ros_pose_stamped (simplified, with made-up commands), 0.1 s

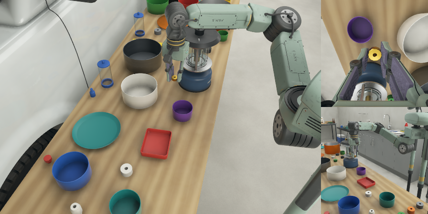R 684 45 180, 0 0 -100, 92 39 0, 23. Base. Camera 108 636 847, 52 -47 -71, -68 -74 -1
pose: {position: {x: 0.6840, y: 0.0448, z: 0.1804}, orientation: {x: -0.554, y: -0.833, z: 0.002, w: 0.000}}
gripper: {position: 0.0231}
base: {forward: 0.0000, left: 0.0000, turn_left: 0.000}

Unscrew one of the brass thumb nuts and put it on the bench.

pose: {position: {x: 0.6806, y: 0.0737, z: 0.1464}, orientation: {x: -0.624, y: -0.781, z: 0.002, w: 0.000}}
gripper: {position: 0.0157}
base: {forward: 0.0000, left: -0.0002, turn_left: 0.000}
